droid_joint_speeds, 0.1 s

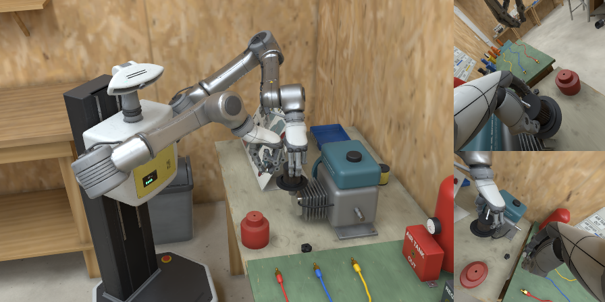R joints 112 63 -74 111 100 -67 40, 602 -65 328, 0 0 -100, 78 63 0, 7, tips 16 37 134, 25 60 136, 7 60 135, -11 46 60. L joints 119 75 -103 122 110 -40 11, 582 146 204, 0 0 -100, -57 82 0, 54, tips 13 -14 134, 25 -84 135, 7 -85 135, -11 -44 71. Torso joints 534. Base. Camera 1143 -1070 1045, -48 72 -50, 85 53 -5

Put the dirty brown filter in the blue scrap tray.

[0.00, 0.00, 0.00, 0.00, 0.00, 0.00, 0.00, 1.00, -0.005, -0.024, 0.013, 0.005, 0.010, 0.006, -0.002, 0.014, 0.009, 0.000, 0.000, 0.000, 0.00, 0.00, 0.00, 0.00, 0.00, 0.00, 0.00, 0.51, -0.004, 0.020, 0.000, 0.000, 0.000, 0.000, 0.000, 0.017, 0.000, 0.000, 0.000, 0.000, 0.000, 0.000, 0.000, 0.00]
